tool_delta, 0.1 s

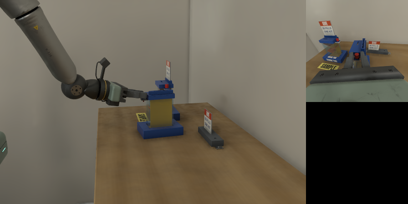R -42 230 1015, 88 21 41, 42 0 -91, 21. Camera 371, 0 24 97, 100 1 0

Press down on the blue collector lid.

R500500499500500500506
